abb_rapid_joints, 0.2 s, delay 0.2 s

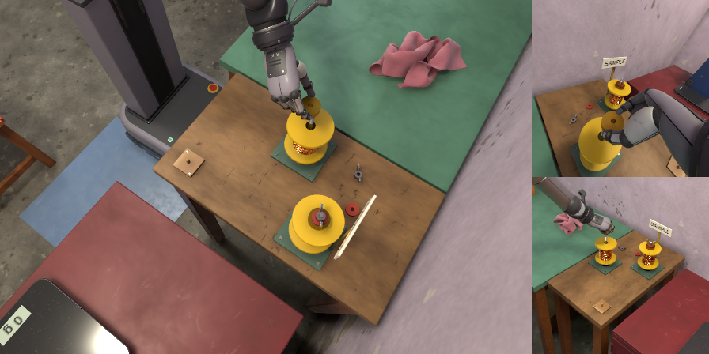R joints 140 -1 5 100 87 27 -15, 615 -162 188, 48 21 -85, 39 -92 0, 21, tips 13 15 104, 12 59 105, 5 38 53, -9 36 47. Torso joints 765. Base. Camera 727 -484 703, -19 31 -93, 84 54 1
MoveAbsJ [139.8,-0.7,5.0,99.7,86.9,27.1,-15.5], vmax, fine, tool0;
g_MoveTo 21.0;
Set_thumb [12.6,14.8,104.4];
Set_index [12.4,58.9,105.0];
Set_middle [5.1,38.0,52.7];
Set_ring [-8.6,36.0,47.3];
Set_torso [765.2];
Set_base [0.0,0.0,0.0];

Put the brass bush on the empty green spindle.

MoveAbsJ [137.0,-1.6,5.2,97.2,86.6,27.2,-14.6], vmax, fine, tool0;
g_MoveTo 6.0;
Set_thumb [13.7,31.8,100.2];
Set_index [15.2,41.4,100.1];
Set_middle [5.1,37.5,53.2];
Set_ring [-8.5,36.0,47.2];
Set_base [-0.1,-0.1,0.0];
